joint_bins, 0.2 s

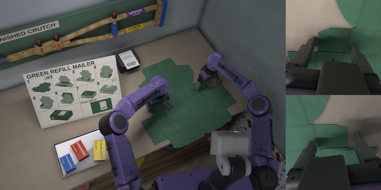R joints 106 22 50 49 -26 -91 21, 658 -251 824, -3 5 -100, 38 -92 -5, 86. L joints 113 14 57 79 -37 -79 90, 557 41 825, 1 -5 -100, 26 -97 5, 86. Torso joints 624. Base. Camera -110 333 2110, 50 -16 -85, -19 -98 7

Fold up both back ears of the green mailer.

126 127 128 125 128 129 126 233 126 127 127 125 127 129 126 233 128 128 128 128
